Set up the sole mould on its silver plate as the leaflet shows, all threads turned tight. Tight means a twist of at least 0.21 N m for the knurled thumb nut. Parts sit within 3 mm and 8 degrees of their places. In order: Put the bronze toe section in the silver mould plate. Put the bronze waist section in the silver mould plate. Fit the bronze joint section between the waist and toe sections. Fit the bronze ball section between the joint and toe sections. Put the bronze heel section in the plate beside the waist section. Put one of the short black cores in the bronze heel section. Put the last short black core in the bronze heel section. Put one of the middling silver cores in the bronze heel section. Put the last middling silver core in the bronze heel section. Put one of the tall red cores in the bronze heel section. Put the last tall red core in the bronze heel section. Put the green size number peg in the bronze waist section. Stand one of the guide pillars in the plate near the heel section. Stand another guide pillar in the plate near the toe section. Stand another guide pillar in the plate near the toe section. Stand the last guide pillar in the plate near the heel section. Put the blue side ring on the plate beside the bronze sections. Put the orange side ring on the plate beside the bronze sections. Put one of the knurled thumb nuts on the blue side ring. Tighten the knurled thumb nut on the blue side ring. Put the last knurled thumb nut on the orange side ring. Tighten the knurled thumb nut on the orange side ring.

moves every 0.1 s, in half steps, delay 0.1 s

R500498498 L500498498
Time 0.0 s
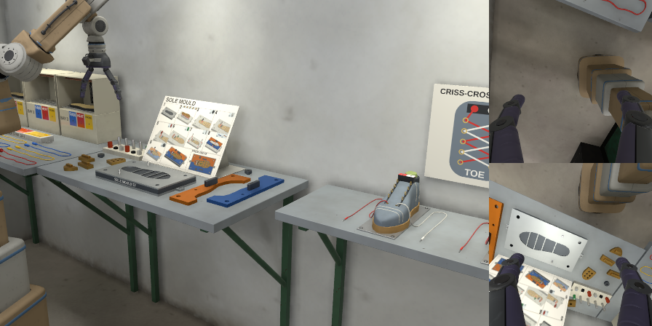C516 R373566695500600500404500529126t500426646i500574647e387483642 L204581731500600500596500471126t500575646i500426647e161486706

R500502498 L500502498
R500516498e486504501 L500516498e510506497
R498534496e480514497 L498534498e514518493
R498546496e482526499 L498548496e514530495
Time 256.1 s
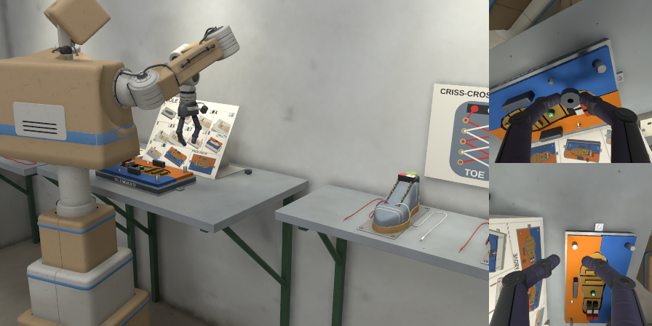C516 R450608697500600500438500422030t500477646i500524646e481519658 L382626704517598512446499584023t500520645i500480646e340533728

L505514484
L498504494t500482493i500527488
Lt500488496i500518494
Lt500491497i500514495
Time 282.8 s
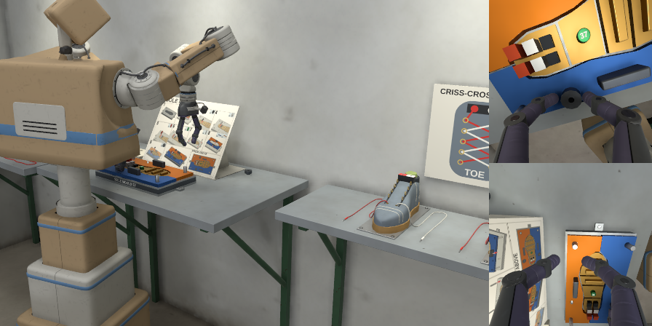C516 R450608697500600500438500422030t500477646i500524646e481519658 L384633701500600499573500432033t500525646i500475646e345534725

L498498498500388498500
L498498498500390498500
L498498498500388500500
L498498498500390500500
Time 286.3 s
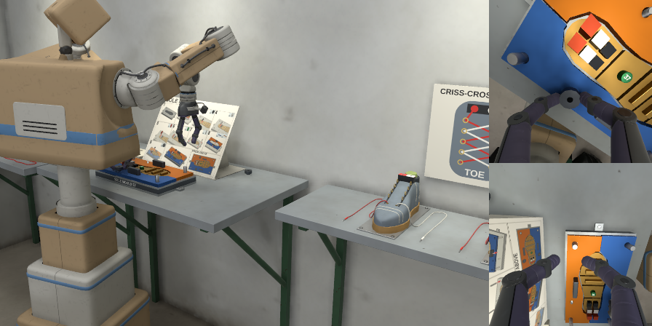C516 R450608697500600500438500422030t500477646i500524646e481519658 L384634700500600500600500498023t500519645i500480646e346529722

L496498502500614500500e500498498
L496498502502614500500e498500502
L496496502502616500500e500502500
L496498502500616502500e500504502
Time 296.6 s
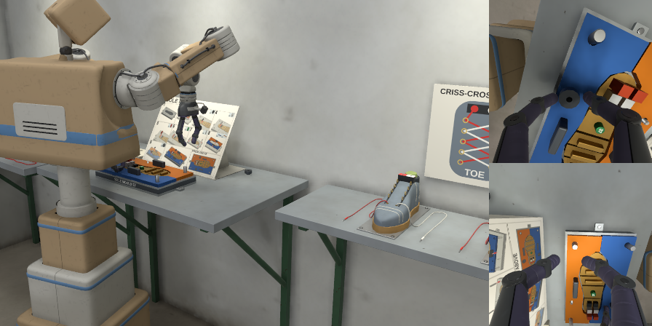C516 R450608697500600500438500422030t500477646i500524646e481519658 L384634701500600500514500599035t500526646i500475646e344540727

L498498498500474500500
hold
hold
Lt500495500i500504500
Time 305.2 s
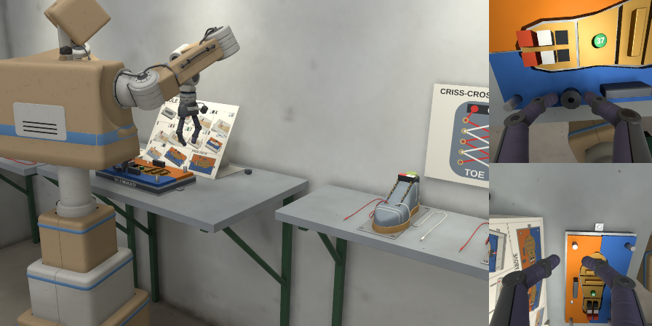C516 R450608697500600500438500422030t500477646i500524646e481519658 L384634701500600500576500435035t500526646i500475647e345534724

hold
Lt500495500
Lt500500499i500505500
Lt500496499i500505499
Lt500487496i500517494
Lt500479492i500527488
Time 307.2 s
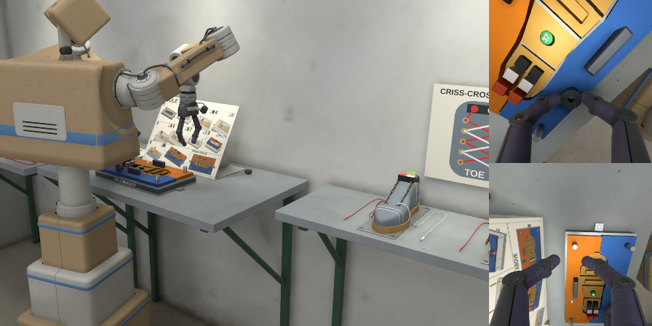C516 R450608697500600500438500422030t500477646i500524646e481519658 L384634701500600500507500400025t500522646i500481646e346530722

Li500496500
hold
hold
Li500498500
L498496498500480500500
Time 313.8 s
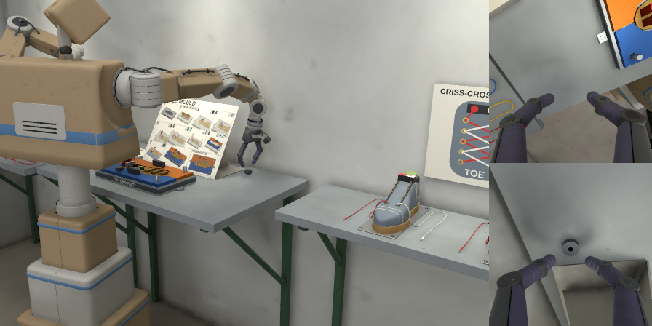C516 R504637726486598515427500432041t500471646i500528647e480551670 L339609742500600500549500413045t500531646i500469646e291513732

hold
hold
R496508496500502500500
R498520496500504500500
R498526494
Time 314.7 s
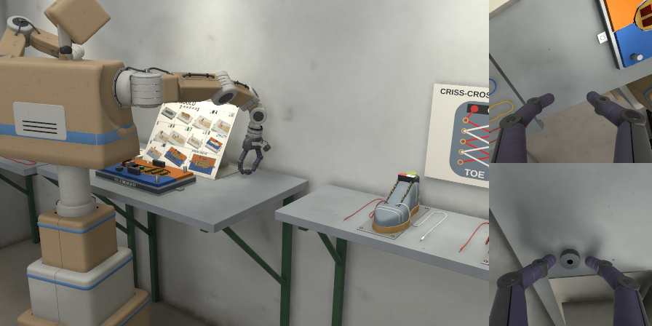C516 R504644726486598515426500433041t500471646i500528647e479556671 L339609742500600500549500413045t500531646i500469646e291513732

hold
R496496496
hold
Rt500505500i500495500
hold
Rt500505500i500495500
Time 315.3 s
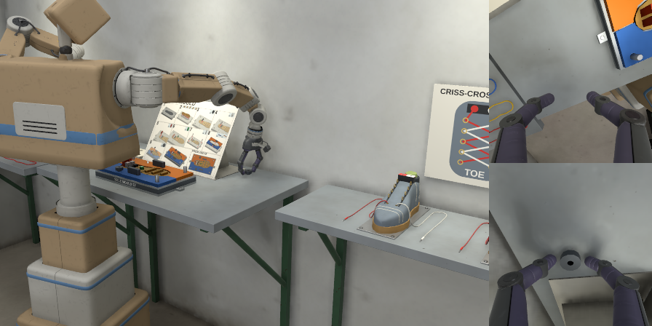C516 R504644726486598515426500433034t500474646i500525647e479557671 L339609742500600500549500413045t500531646i500469646e291513732

Rt500505500i500495500
Rt500505500i500495500
Rt500505500i500495500
Rt500504498i500495498
Rt500512495i500483493
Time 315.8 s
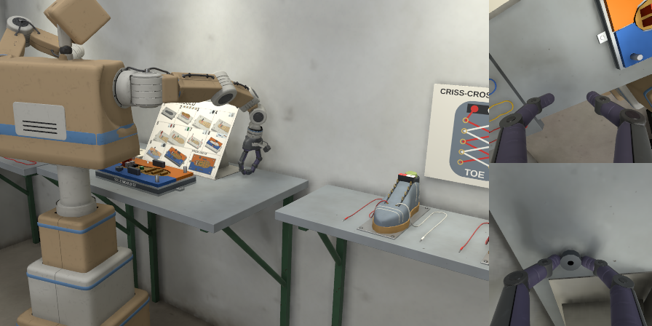C516 R504644726486598515426500433027t500478647i500522647e479557671 L339609742500600500549500413045t500531646i500469646e291513732

Rt500520491i500472487
Rt500521491i500469486
R496494494t500521491
R496478494t500515494i500478491
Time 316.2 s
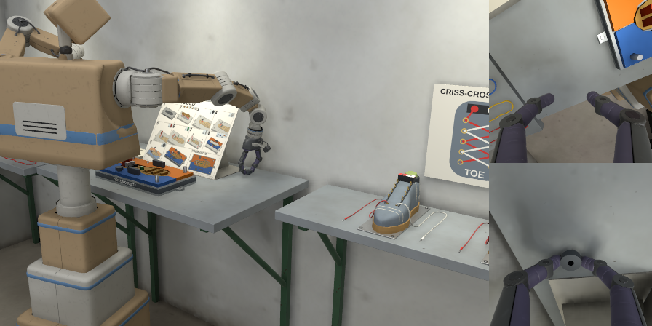C516 R504644726486598515426500433024t500480645i500520646e479557671 L339609742500600500549500413045t500531646i500469646e291513732

R493458488t500509497i500487496
R476448468500494500500
R454444445500488500500t500510497i500485495
R435450430500482500500t500513496i500481493
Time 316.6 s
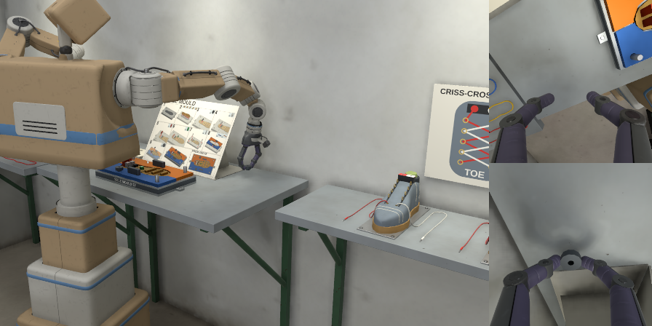C516 R503638724486598515426500432025t500480646i500521646e484550666 L339609742500600499549499413045t500531646i500469646e291513732

R423462427500480500500t500515494i500478491
R411468432498480502500t500517493i500475489
R408472440498480502500t500519492i500472487
R404472444498478502500t500520491i500470486
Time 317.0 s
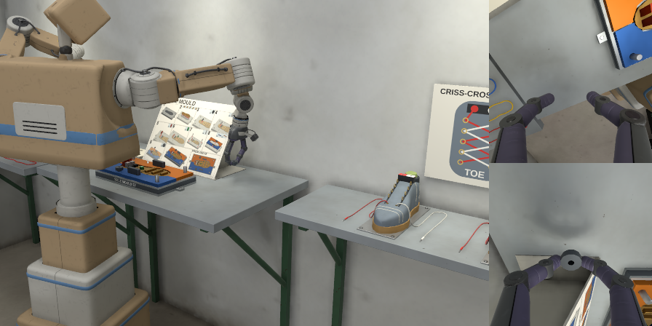C516 R488630710485598514436501423024t500480645i500520646e495542648 L339608741500600500549500413045t500531646i500469646e290513732

R400472449498476502500
R399474457498476502500e496482500
R393474465498476502500
R392476475496474502500
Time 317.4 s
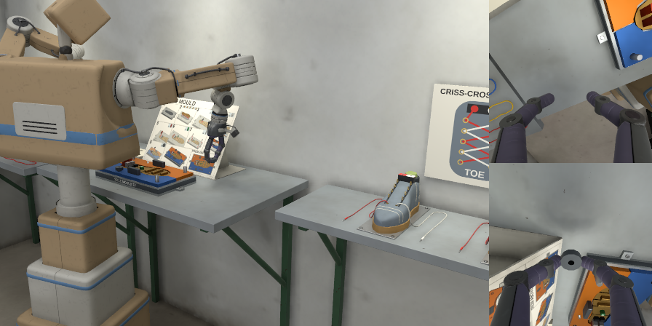C516 R466624698483598511451502413023t500481645i500520646e497538643 L339609742500600499549500413045t500531646i500469646e291513732

R389476485496472502500
R388480497498470502500
R388482507498468502500
R391486523498468502500t500517493i500473488e443482584
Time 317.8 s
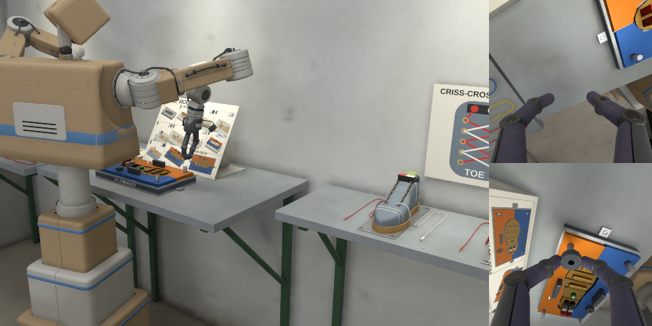C516 R444620696481598507470501405023t500481645i500520646e490534656 L339609742500600500549500413045t500531646i500469646e291513732

R394490537500466502500t500515494i500476490e432484587
R403498551500468502500t500512496i500480493e422494585
R410504560500468502500t500515495i500477491
R421510571500468502500t500517493i500474489
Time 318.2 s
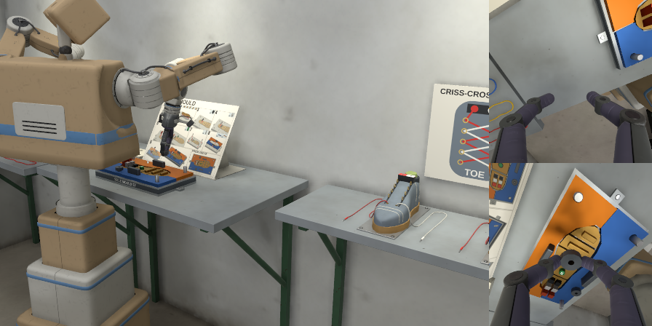C516 R425619703480598502491500400023t500480645i500520646e478532669 L339609742500600500549500413045t500531646i500469646e291513732

R429516579502470500500t500520492i500471487
R441524584502472500500t500520491i500470486
R455530579502476500500
R472534558504484502500
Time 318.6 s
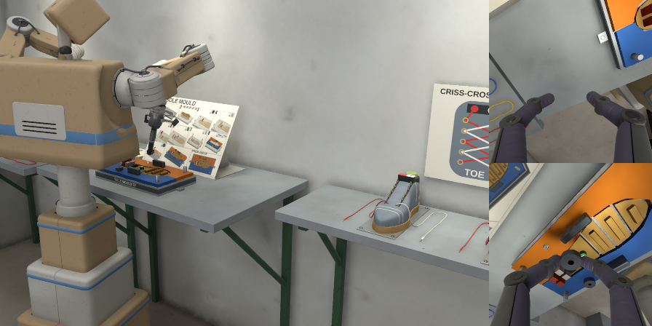C516 R408624721479598495515499401023t500480645i500520646e453536686 L339609742500600500549500413045t500531646i500469646e291513732

R488532533504492500500
R499520514
hold
Rt500514495i500478491
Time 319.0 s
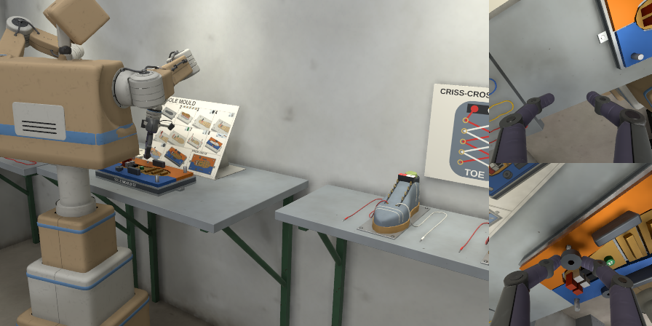C516 R405629728480598495521499402023t500481645i500520646e447539688 L339609742500600500549499413045t500531646i500469646e291513732

Rt500508498i500486496
hold
Rt500509497
R504498498i500486495
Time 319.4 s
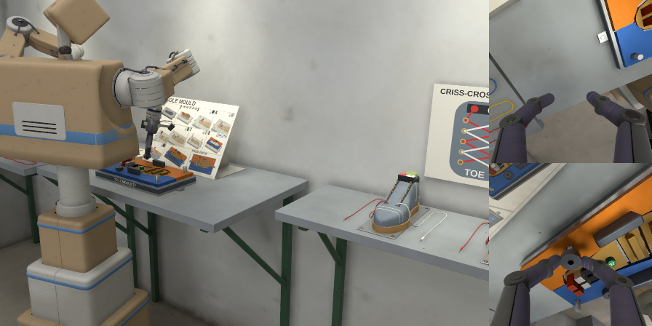C516 R405629728480598496521500402024t500479646i500520646e447540688 L339609742500600500549499413045t500531646i500469646e291513732

R506498498
R506498498
hold
hold
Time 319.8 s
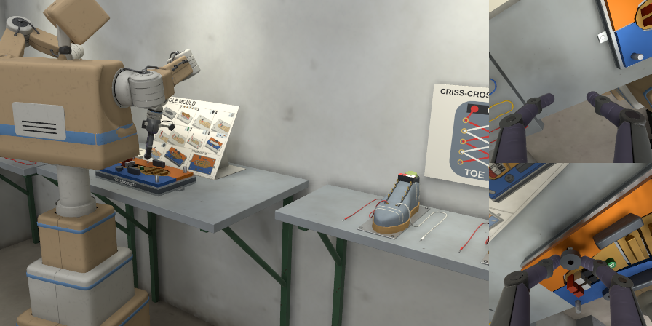C516 R406630728480598496521500402024t500479646i500520646e448540688 L339609742500600499549499413045t500531646i500469646e291513732

hold
R498502496
R496506498500500502500
R498510498
R500510498
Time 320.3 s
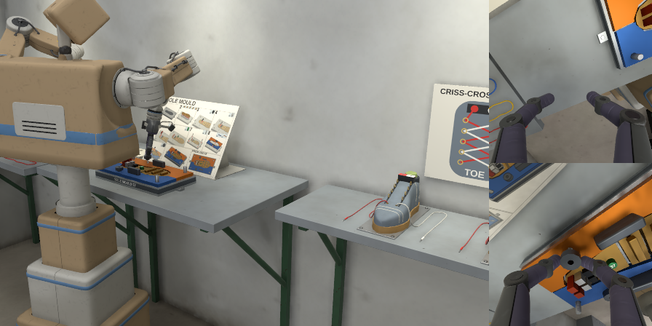C516 R405631729479598496521500402024t500479646i500520646e448540688 L339609742500600499549499413045t500531646i500469646e291513732

R502508496
R502504496
R502502496
hold
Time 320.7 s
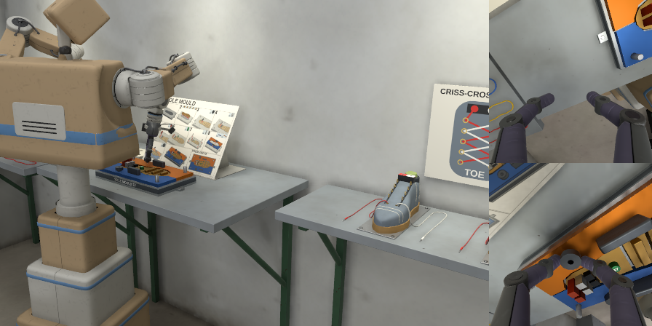C516 R405633729479598496521500402024t500480646i500520646e447542688 L339609742500600500549499413045t500531646i500469646e291513732

hold
R502498496500516500500t500513495i500482493
R502498496500532500500t500515494i500479491
R502498496500538500500t500513495i500481493
R502498496500540498500t500509497i500487496
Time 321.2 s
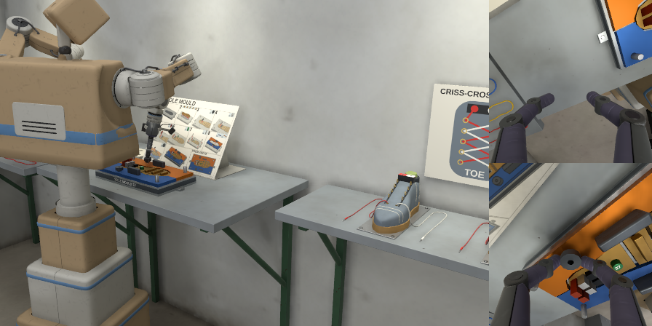C516 R405633729479598499506500400023t500480646i500520646e450543688 L339609742500600499549499413045t500531646i500469646e291513732

R502498496499536492500t500511496i500484494
R500498496499534486500t500509497i500487495
R500498496497534482500t500511497i500485495
R500498496495534480500t500513495i500482493
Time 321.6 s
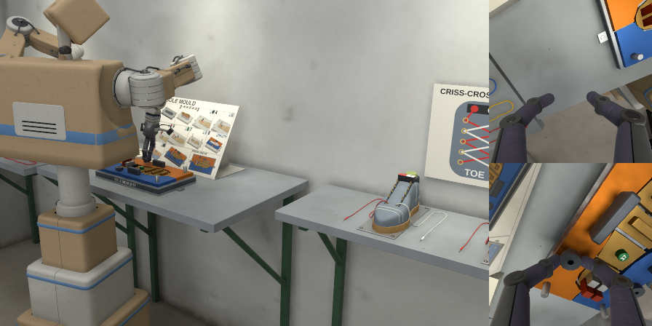C516 R405633729486599503480500402024t500479646i500520646e447543689 L339609742500600499549499413045t500531646i500469646e291513732

R500498496495532480500t500511496i500484494
R502498496493536482500t500513495i500482493
R502498496495560490500t500515495i500479492e462502505
R502498496498584496500t500517493i500476490e484498503
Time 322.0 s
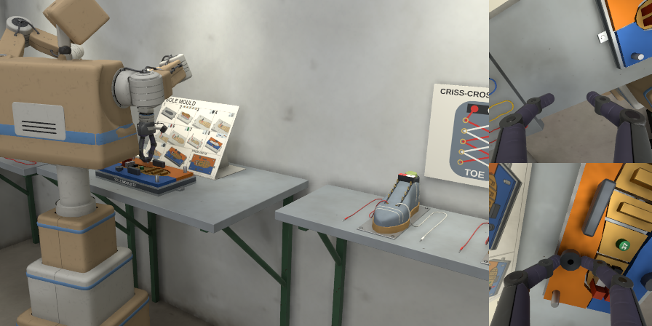C516 R405633729498600501459500409024t500480646i500520646e440543690 L339609742500600499549499413045t500531646i500469646e291513732

R504498494500598500500t500519492i500473488e494498500
R504498494500602500500t500521491i500471486
R502498494498602500500e496502502
R502498494498602500500e492496501
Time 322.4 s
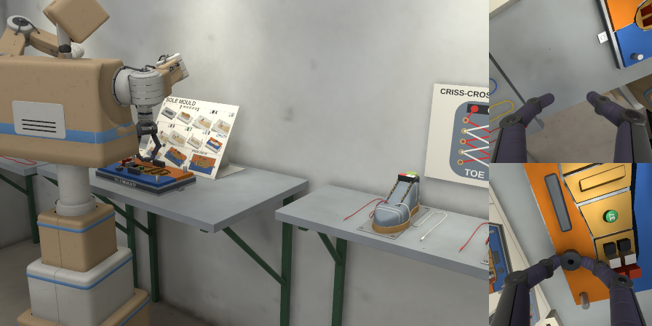C516 R405633729500600501412501453023t500480646i500520646e438543690 L339608742500600499549499413045t500531646i500469646e291513733

R502496494500600500500
R499496492500600500500e500502502
R499498492500602502500e498504500
R499498492500600502500e498500500
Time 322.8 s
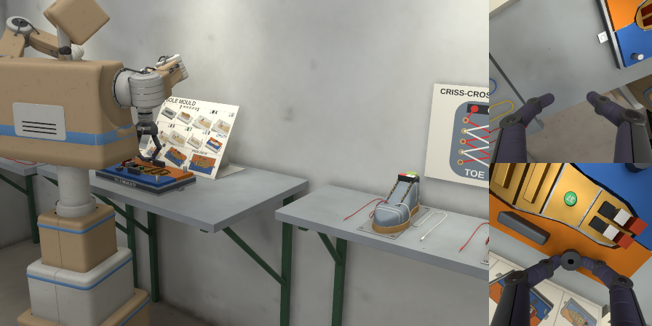C516 R406633729501600501403501525023t500480646i500520646e438543690 L339609742500600500549499413045t500531646i500469646e291513732

R498496494500600502500e496500500
R498496494500602502500e496500500
R498496494500600502500e496500500
R496496494500600502500
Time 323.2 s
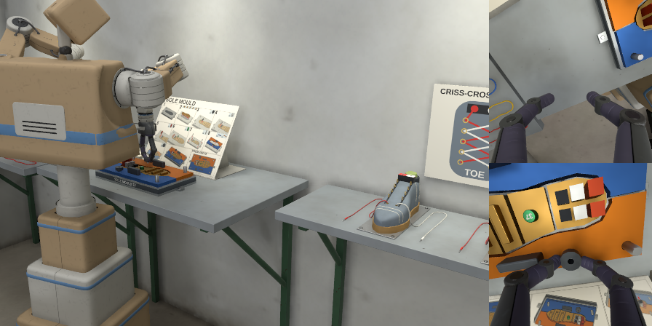C516 R406633729501600500453500588022t500481645i500520646e438543690 L339609742500600499549499413045t500531646i500469646e290513732

R496498496500600502500
R496496496500598502500
R496494496500562502500e498508500
R496492498500524502500
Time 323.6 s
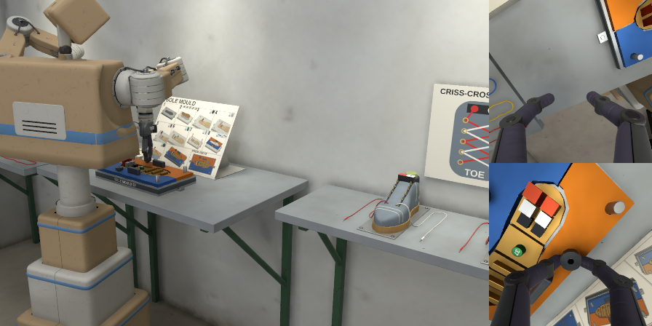C516 R406633728501600500513500599022t500480645i500519646e438546691 L339609742500600500549499413045t500531646i500469646e291513732

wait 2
R496492498
hold
Rt500515494i500477491
Rt500505499i500492498
Rt500499500i500501500
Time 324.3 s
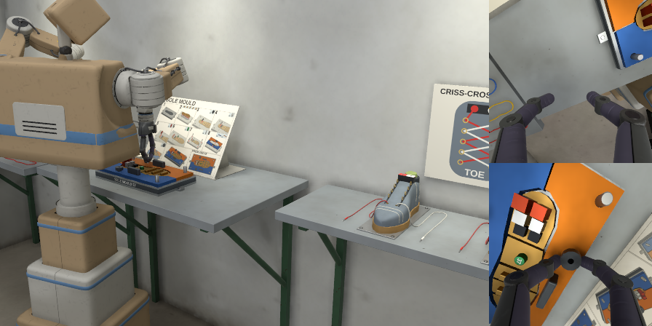C516 R406633728501600499524501597023t500480646i500520646e438546691 L339609742500600499549499413045t500531646i500469646e290513732

Rt500497500i500503500
Rt500497499i500503499
hold
hold
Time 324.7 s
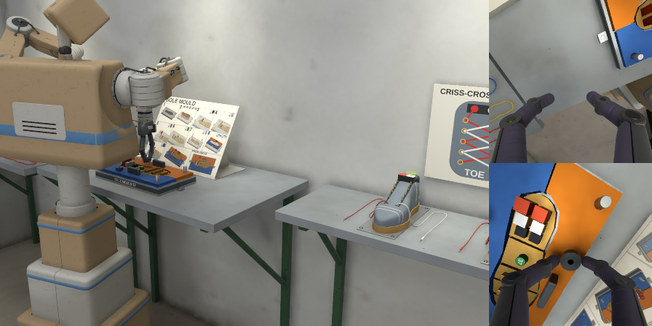C516 R405632729500600499523500597031t500476645i500523646e438546691 L339609742500600499549499413045t500531646i500469646e290513732

Rt500498500i500501500
R502498496500492500500i500501501
R502498496500456500500i500501501e496484500
R502498496500416500500t500499501i500501501
R502498496500396500500
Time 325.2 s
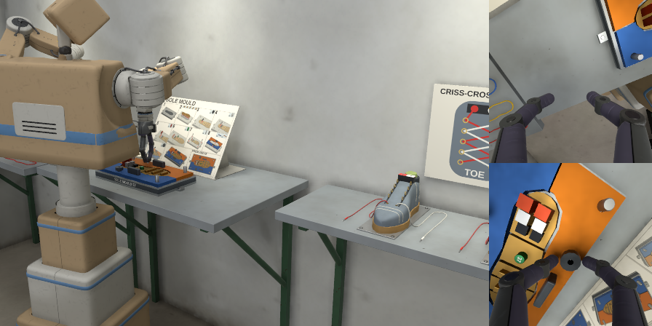C516 R405632729501600500502500600033t500475645i500525646e437543690 L339609742500600499549499413045t500531646i500469646e291513732

R500498498500392502500i500501500
R500498498500390502500
R502498496500392500500
R502496496500392500500e488474497
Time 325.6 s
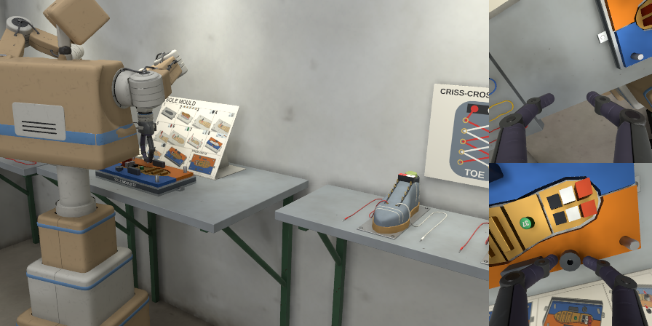C516 R405632729500600500439500579035t500474646i500525646e436540690 L339609742500600499549499413045t500531646i500469646e291513732

R500496496500394500500
R502498496500394500500e494488498
R502498496500392502500e500500500
R502498498500390502500e502508502
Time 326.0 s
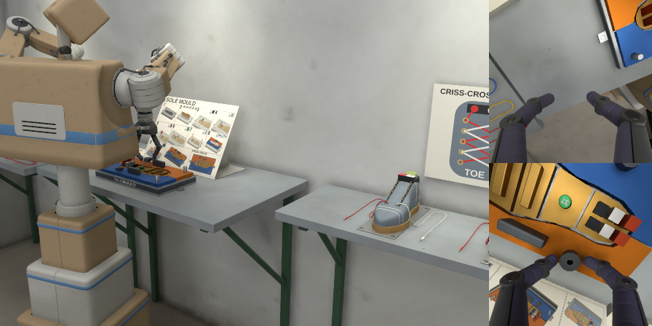C516 R405632729501600500401501513035t500474646i500526646e434535689 L339609742500600499549499413045t500531646i500469646e291513732

R502498498500390500500
R500498496502394500500e496500500
R500498496502390500500e502504500
R502498496500390500500e500510502
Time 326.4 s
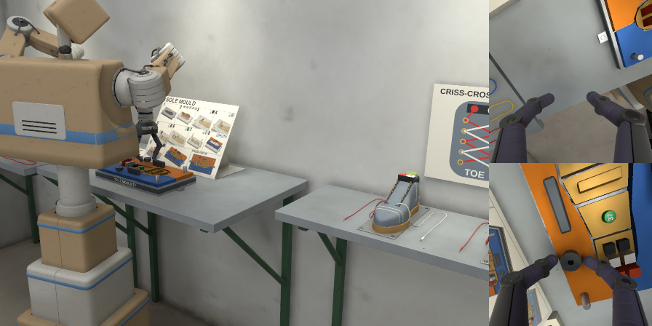C516 R405633729500600500427500432035t500474646i500526646e435535689 L339609742500600499549499413045t500531646i500469646e291513732

R502498498500396500500
R500498496500436500500
R502496496500474500500
hold
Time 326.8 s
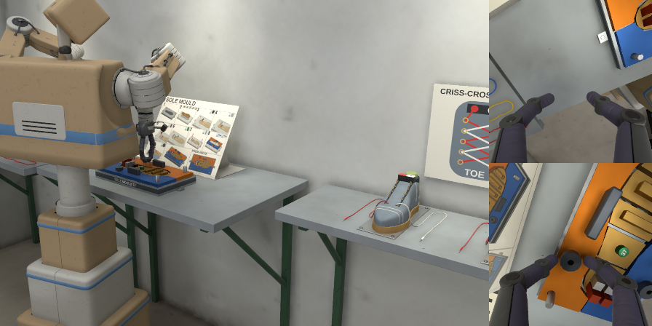C516 R405633729500600500477500403035t500474646i500526646e434535689 L339609742500600499549499413045t500531646i500469646e291513732

R502498498
hold
Rt500506500i500495500
hold
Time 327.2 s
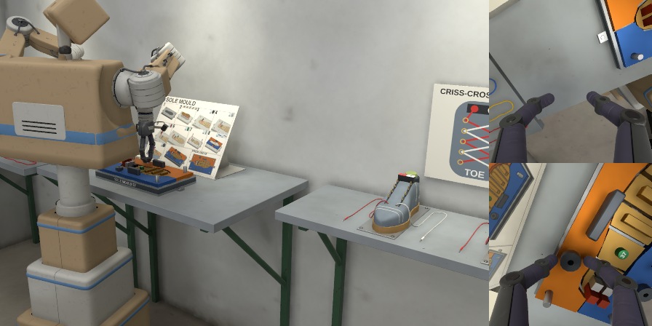C516 R405633729500600500478500403035t500474646i500526646e434535689 L339609742500600499549499413045t500531646i500469646e291513732

Rt500506500
Rt500501499i500495500
Rt500506498i500493498
Rt500514495i500481493
Rt500522491i500471487
Rt500523490i500470486
R500496496500506500500t500523490i500469485
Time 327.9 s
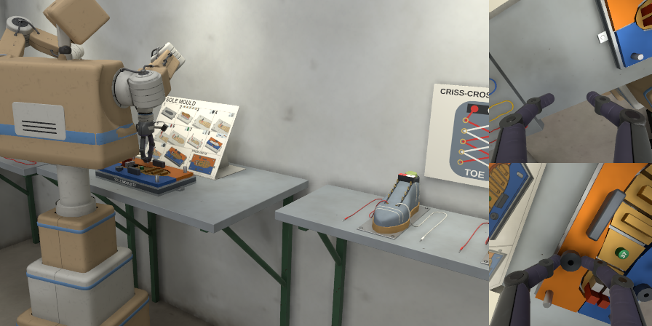C516 R405633729500600500478500403024t500480646i500521646e434535689 L339609742500600499549499413045t500531646i500469646e291513732

R500496496500540500500
R502496496502578500500
R502496496502598500500i500470486
R500496496500600500500
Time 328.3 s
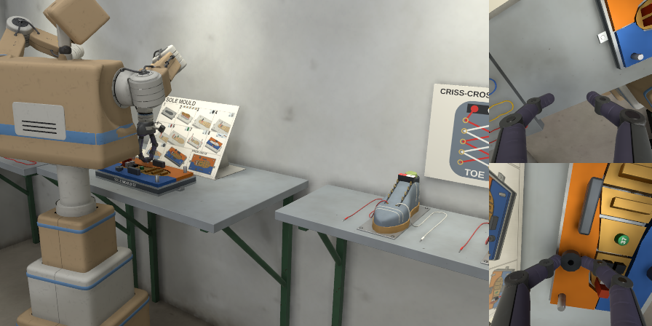C516 R405633729500600501444501417023t500480646i500520646e436537690 L339609742500600499549499413045t500531646i500469646e291513732

R500496496500602500500
R500496496500600500500
R500496496500602500500
R500496496500602502500e500510500
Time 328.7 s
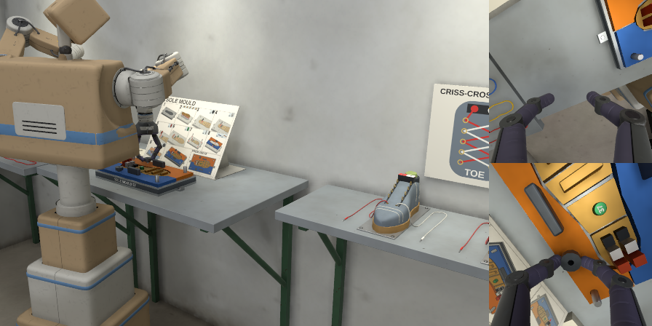C516 R405633729501600500403501476023t500481646i500520646e437542690 L339609742500600499549499413045t500531646i500469646e291513732

R500496496500602502500e498496500
R500496496500600500500
R500496498500602500500e494500500
R500496498500600500500
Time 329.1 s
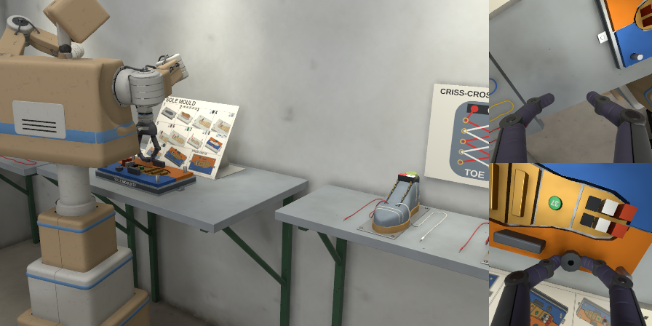C516 R405633729500600500416500555023t500481646i500520646e437543690 L339609742500600499549499413045t500531646i500469646e291513732

R500496498500600500500e494502500
R500496498500600500500e494498500
R500496498502602500500
R500496498502596500500e502510502
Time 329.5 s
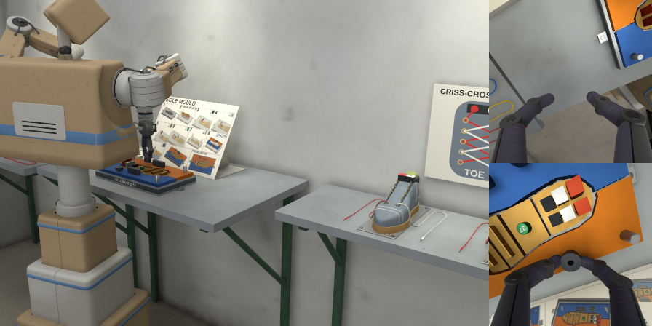C516 R405633729501600499466501594023t500480646i500520646e437543690 L339609742500600500549499413045t500531646i500469646e291513732

R500496498500560500500
R500496498500524500500
hold
hold
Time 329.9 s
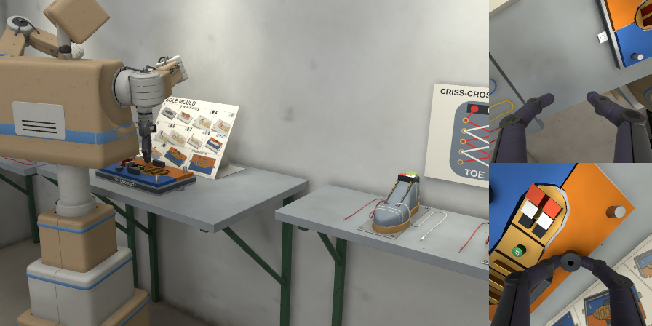C516 R405633729501600499502501600023t500480646i500520646e437545691 L339609742500600499549499413045t500531646i500469646e291513732

Rt500517493i500477490
Rt500506498i500492497
Rt500499500i500501500
Rt500497500i500503500
Rt500496500i500504500
hold
Ri500502500
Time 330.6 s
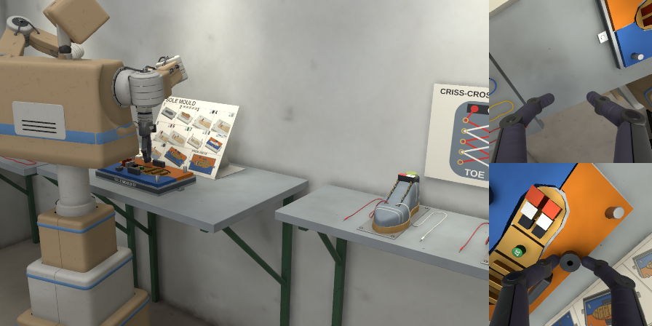C516 R405633729500600500501500600032t500475646i500524646e437545691 L339609742500600499549499413045t500531646i500469646e291513732

Rt500499500
R502498496500492500500t500499500i500501500
R502498496500454500500
R502498496500414500500
R502496496500392502500
